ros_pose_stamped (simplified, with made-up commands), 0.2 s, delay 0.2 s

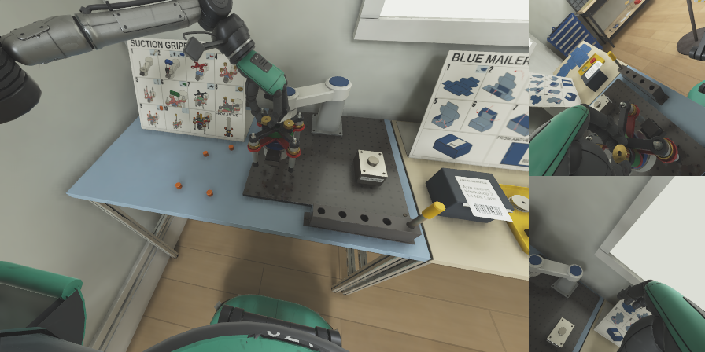R 478 -213 498, 0 -1 -100, 100 0 0, 96, tips 15 -12 123, 21 106 124, 4 106 125, -13 107 122, -28 104 102. L 521 92 192, 2 1 -100, 20 98 1, 16, tips 15 -29 124, 25 -60 125, 5 -61 125, -10 -43 56, -22 -42 51. Base. Head 11 45. Camera 139 16 481, 59 14 -80, 19 -98 -3
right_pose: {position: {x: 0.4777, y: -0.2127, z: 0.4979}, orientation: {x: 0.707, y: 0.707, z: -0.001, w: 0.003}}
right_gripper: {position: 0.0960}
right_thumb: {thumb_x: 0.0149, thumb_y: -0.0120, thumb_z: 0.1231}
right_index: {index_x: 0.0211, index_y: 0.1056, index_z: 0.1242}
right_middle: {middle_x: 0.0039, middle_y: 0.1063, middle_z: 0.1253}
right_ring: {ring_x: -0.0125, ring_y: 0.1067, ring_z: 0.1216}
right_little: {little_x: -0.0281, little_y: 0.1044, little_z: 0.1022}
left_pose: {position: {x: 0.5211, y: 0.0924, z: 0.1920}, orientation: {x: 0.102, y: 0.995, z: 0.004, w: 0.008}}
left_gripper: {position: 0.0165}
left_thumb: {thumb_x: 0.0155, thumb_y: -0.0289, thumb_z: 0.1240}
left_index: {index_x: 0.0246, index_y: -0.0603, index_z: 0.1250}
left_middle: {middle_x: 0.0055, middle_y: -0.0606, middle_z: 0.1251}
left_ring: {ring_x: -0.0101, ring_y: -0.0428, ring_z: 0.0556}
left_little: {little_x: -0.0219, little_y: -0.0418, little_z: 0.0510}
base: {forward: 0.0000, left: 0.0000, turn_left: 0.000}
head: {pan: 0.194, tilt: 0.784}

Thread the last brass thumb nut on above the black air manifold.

right_pose: {position: {x: 0.4779, y: -0.2129, z: 0.4977}, orientation: {x: 0.707, y: 0.707, z: -0.001, w: 0.002}}
left_pose: {position: {x: 0.5219, y: 0.0905, z: 0.1915}, orientation: {x: 0.499, y: 0.867, z: -0.001, w: 0.001}}
left_gripper: {position: 0.0014}
left_thumb: {thumb_x: 0.0146, thumb_y: -0.0444, thumb_z: 0.1195}
left_index: {index_x: 0.0225, index_y: -0.0505, index_z: 0.1213}
left_middle: {middle_x: 0.0054, middle_y: -0.0524, middle_z: 0.1219}
left_ring: {ring_x: -0.0102, ring_y: -0.0429, ring_z: 0.0555}
left_little: {little_x: -0.0214, little_y: -0.0413, little_z: 0.0514}
base: {forward: 0.0001, left: -0.0001, turn_left: 0.000}
